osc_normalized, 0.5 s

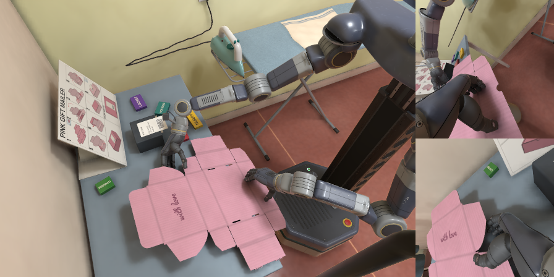R 719 -159 60, 0 95 -31, 82 -18 -54, 60, tips 15 10 124, 21 84 125, 4 84 125, -12 85 122, -27 87 109. L 450 8 -2, 31 0 -95, -8 100 -3, 80, tips 15 0 124, 21 -95 125, 4 -94 125, -12 -95 122, -27 -93 108. Base. Camera 773 357 954, -20 -55 -81, -92 38 -3

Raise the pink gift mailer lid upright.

[0.000, 0.000, 0.000, 0.000, 0.000, 0.000, -0.24, 0.000, 0.000, 0.000, 0.000, 0.000, 0.000, 0.000, 0.000, 0.000, 0.000, 0.000, 0.000, 0.000, 0.000, 0.000, 0.440, 0.116, 0.406, 0.044, -0.449, -0.010, -0.67, 0.000, 0.000, 0.000, 0.000, 0.000, 0.000, 0.000, 0.000, 0.000, 0.000, 0.000, 0.000, 0.000, 0.000, 0.000, 0.000, 0.000, 0.000]
